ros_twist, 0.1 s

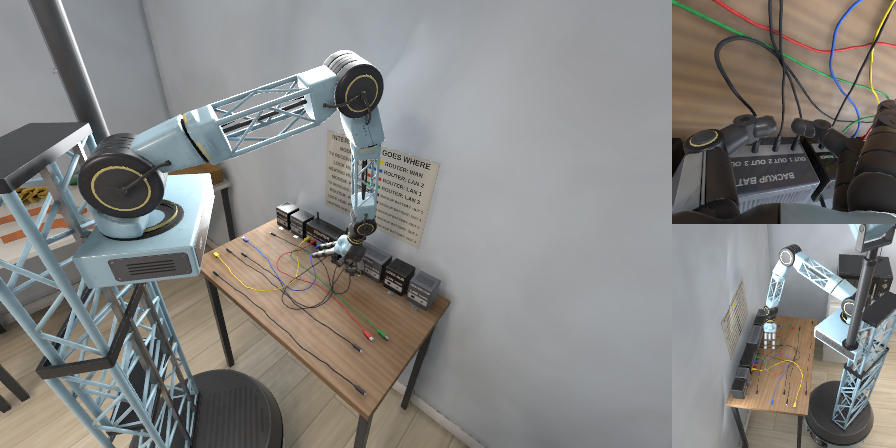R 600 237 64, -14 24 -96, -71 65 26, 17, tips 0 -22 158, 30 121 161, 0 19 160, -30 122 160. Base. Camera 322 -640 881, 22 81 -55, 97 -23 5

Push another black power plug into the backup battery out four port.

twist: {linear: {x: -0.262, y: 0.052, z: 0.005}, angular: {x: -0.07, y: -0.13, z: 0.73}}
gripper: {position: 0.019}
thumb: {thumb_x: 0.000, thumb_y: 0.000, thumb_z: 0.000}
index: {index_x: 0.000, index_y: 0.000, index_z: 0.000}
middle: {middle_x: 0.000, middle_y: 0.000, middle_z: 0.000}
ring: {ring_x: 0.000, ring_y: 0.017, ring_z: -0.007}
cmd_vel: {linear: {x: 0.000, y: 0.000}, angular: {z: 0.00}}
